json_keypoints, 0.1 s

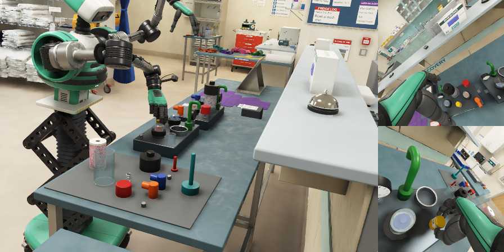R 421 -47 83, 1 0 -100, 56 -83 0, 29, tips 13 26 124, 24 69 125, 6 71 125, -10 42 56, -22 42 51. L 426 253 447, 0 0 -100, -100 0 0, 96, tips 15 12 123, 21 -106 124, 4 -106 125, -13 -107 122, -28 -104 102. Base. Camera 819 -1459 575, -18 93 -33, 97 21 8
{"right": {"points": [420.0, -46.5, 203.4, 407.1, -26.3, 83.3, 434.3, -67.0, 83.5], "thumb": [12.7, 25.9, 123.9], "index": [24.2, 69.1, 125.2], "middle": [6.1, 70.5, 125.2], "ring": [-10.4, 42.5, 56.1], "little": [-21.8, 41.8, 50.8]}, "left": {"points": [426.4, 252.1, 566.8, 368.5, 252.5, 446.8, 484.5, 252.7, 446.9], "thumb": [15.1, 12.0, 123.1], "index": [21.1, -105.7, 124.2], "middle": [4.0, -106.2, 125.3], "ring": [-12.5, -106.9, 121.5], "little": [-28.1, -104.4, 102.2]}, "base": [0.0, 0.0, 0.000]}

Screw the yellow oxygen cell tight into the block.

{"right": {"points": [419.7, -46.9, 205.6, 403.4, -22.2, 85.5, 437.4, -72.0, 85.8], "thumb": [13.7, 18.9, 123.9], "index": [24.2, 75.1, 125.2], "middle": [6.1, 76.3, 125.3], "ring": [-10.4, 41.5, 59.1], "little": [-21.8, 40.3, 53.3]}, "left": {"points": [426.3, 251.8, 566.8, 368.3, 252.2, 446.8, 484.3, 252.5, 446.9]}, "base": [0.1, 0.0, 0.000]}
